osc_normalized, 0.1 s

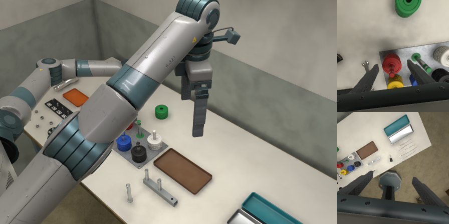R 630 25 643, 0 0 -100, 0 -100 0, 128. L 472 689 82, -9 -7 -99, 62 -79 0, 92. Camera 476 -579 1183, 12 75 -66, 99 -16 0

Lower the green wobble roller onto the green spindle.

[0.000, 0.000, 0.000, 0.000, 0.000, 0.000, -1.00, 0.130, 0.039, 0.004, 0.035, -0.046, 0.001, -0.44]
